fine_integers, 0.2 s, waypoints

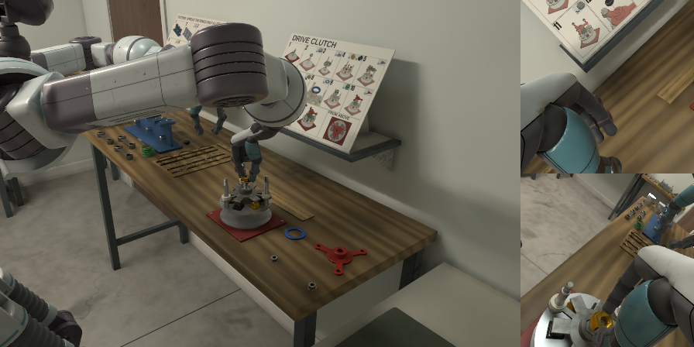R 603 -227 155, 0 -1 -100, -16 99 -1, 10, tips 21 37 153, 23 79 155, 9 55 79. L 640 51 205, -2 2 -100, -97 25 3, 29, tips 21 -33 153, 33 -82 155, 9 -82 155. Base. Camera -64 -1185 702, 54 73 -42, 80 -60 0
60268,-22665,15459,2502,-31263,217,994,2132,3658,15338,2316,7897,15535,884,5486,7884,64025,5093,20462,19201,-24837,-508,2866,2082,-3329,15289,3331,-8223,15461,889,-8245,15452,0,0,0

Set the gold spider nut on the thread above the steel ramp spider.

60277,-22201,15423,2503,-31324,180,0,2230,4640,15122,2435,6914,15295,879,5401,7917,63921,5016,20546,19192,-24823,-501,2896,2086,-3388,15293,3359,-8152,15399,885,-8181,15391,-12,-39,3
